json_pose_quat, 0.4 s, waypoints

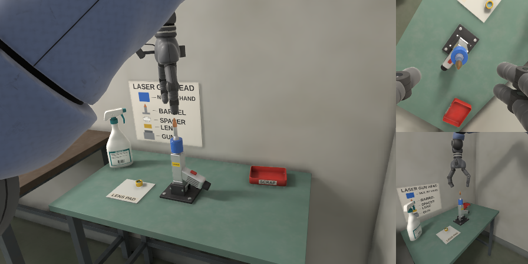R 652 -466 317, 0 0 -100, 100 9 0, 95, tips 0 -64 177, 15 54 178, -15 54 178. Base. Camera -152 -473 525, 93 -7 -36, -10 -99 -6
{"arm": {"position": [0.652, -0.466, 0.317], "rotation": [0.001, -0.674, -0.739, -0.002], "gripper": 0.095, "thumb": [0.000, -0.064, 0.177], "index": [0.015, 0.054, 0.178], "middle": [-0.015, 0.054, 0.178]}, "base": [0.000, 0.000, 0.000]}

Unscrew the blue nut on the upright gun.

{"arm": {"rotation": [0.002, -0.687, -0.727, -0.002], "gripper": 0.064, "thumb": [0.000, -0.050, 0.177], "index": [0.015, 0.036, 0.178], "middle": [-0.015, 0.036, 0.178]}}
